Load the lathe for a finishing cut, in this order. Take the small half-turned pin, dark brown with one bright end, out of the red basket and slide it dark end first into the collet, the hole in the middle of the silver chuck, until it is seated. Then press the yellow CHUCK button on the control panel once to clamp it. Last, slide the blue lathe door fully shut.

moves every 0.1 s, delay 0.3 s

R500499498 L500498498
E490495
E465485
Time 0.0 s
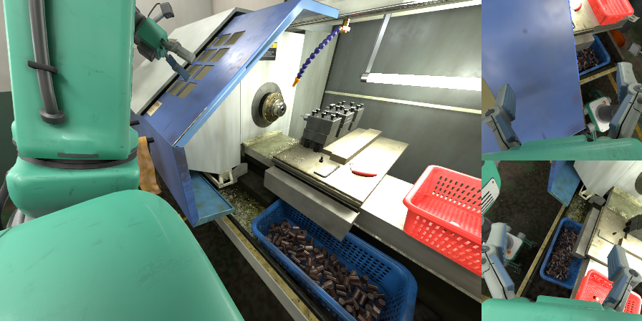C532 R579486279440565547557493582116e598473173 L461506382577564509540464416116e469458309 E553532

E436472
E418465
E422466
E447477
hold
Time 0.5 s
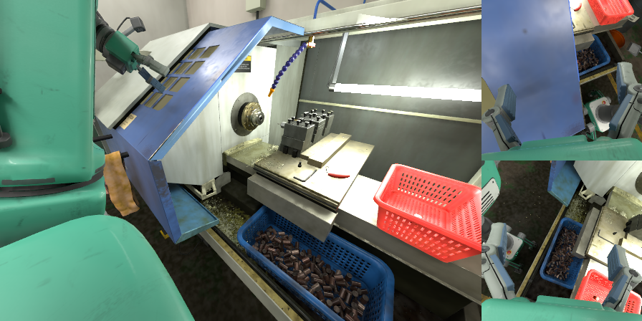C526 R564488297430565530534493594116e609475199 L423508367572564528560464428116e449461298 E538525

hold
hold
hold
hold
hold
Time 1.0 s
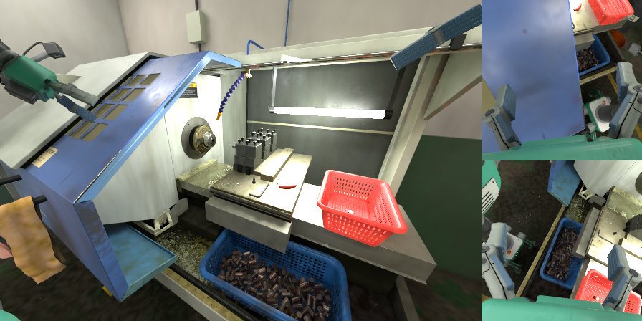C522 R553490305427565520521493598116e612476214 L405510355567564538569464437116e440462290 E530522

B500499500
B501490500
B502476500
B503463500
B504459500
B503466500
B502482500
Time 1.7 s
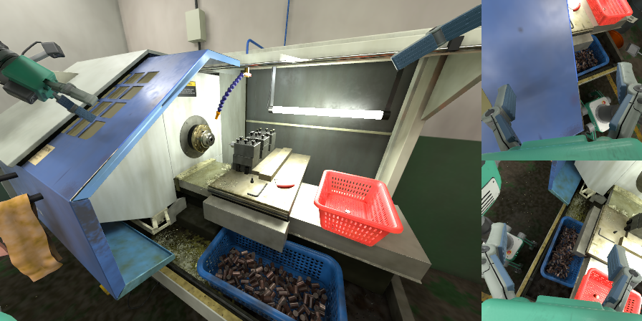C523 R555490304428566520520493598116e614477212 L407510354568563537569463437116e443462288 E530522

B503490500
R479498508 B507484500
B512471501
B514464501
B512466500
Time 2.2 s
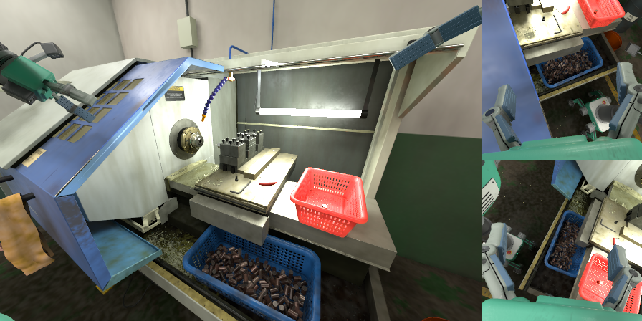C522 R552490306427566520520493598116e611476215 L404510355568563538569463438116e438462291 E530522

B507478500
B507488497
B514488492
B523480487
B527474485
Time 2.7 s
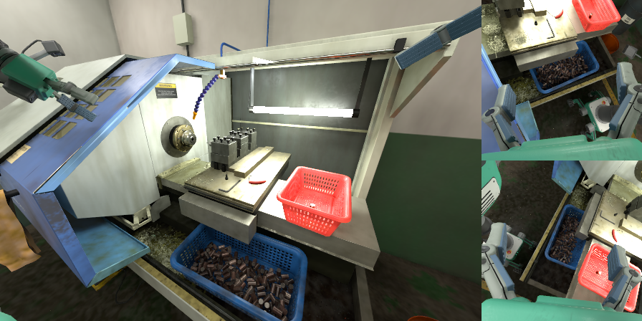C522 R554490305426564521521492598116e609477216 L405508354567564538570465437116e437462291 E530522

B525475486
B516482491
B510491494
B516495492
B529494487
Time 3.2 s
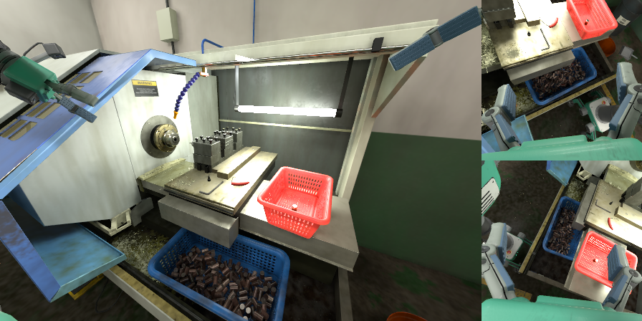C522 R554490305427565520521493598116e611476212 L406510354567564537569464437116e439462288 E530522

B537491484
B535490485
B524492490
B513496495
L496494487 B515499493
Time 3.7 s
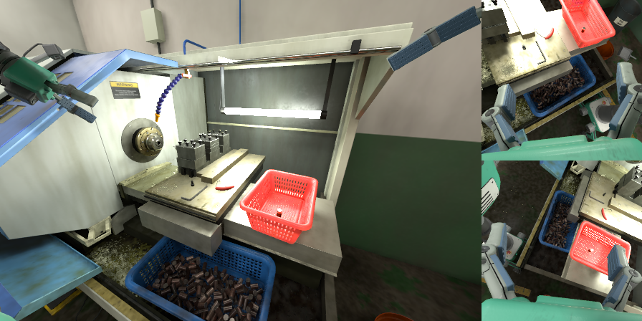C523 R553491306427566520521494598116e610476212 L405511355567564537569463438116e438462287 E530522

B528501488
B538502484
B537503485
B525502490
hold
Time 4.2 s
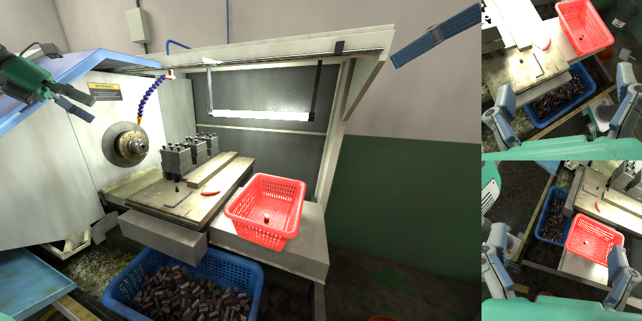C522 R553490306427565520521493598116e611476213 L405510355567564537569464437116e438462288 E530522

hold
hold
hold
hold
hold
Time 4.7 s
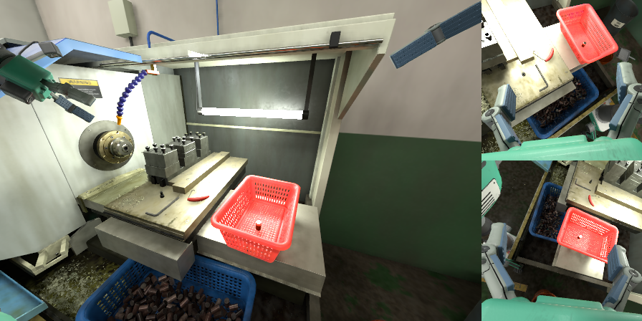C522 R553489304427565521520492598116e613476214 L405509354568563538569464437116e440462291 E530522

hold
hold
hold
hold
hold
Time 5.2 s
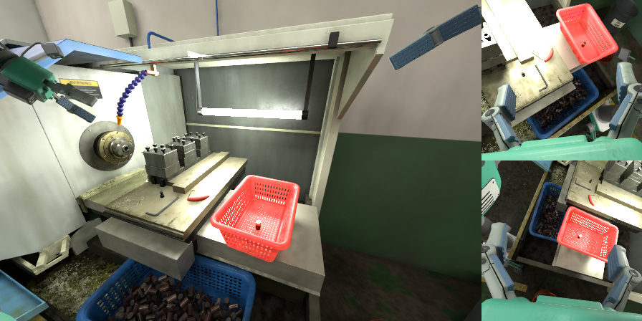C522 R553490305427565520520493598116e612476214 L405510355567564538569464437116e440462290 E530522

L502498499
L505499502500500498500
L510501507500501496500
L514502511500501494500
L519503514500501493500
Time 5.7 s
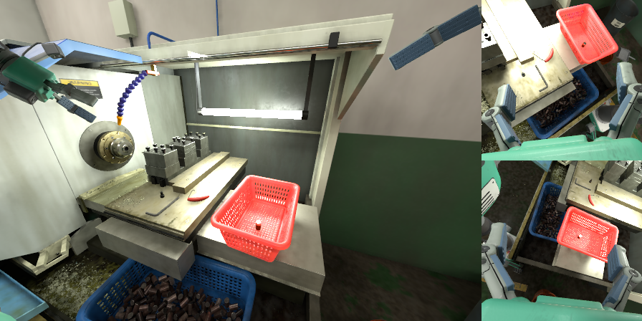C522 R553490305427565520521493598116e612476214 L406510356569562537568462437116e440462291 E530522

L523504517499501491500
L528504519499501489500
L532504521499501487500
L536505522498501485500
L540505523497501483500
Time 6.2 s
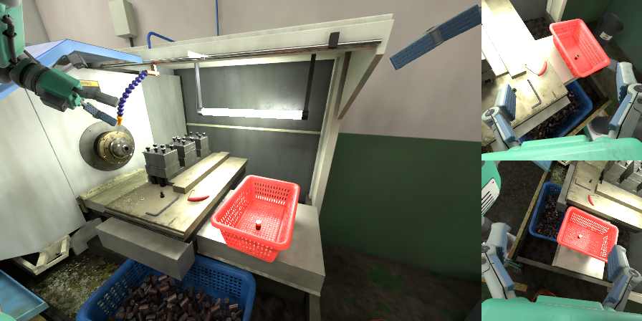C522 R553490305427565520521493598116e612476214 L416513365578552535561452436116e440464295 E530522

L543505523496501481500
L546504522494501479500
L548503521493501477500
L550502520491501475500e501512520
L551501519489502474500e502514521
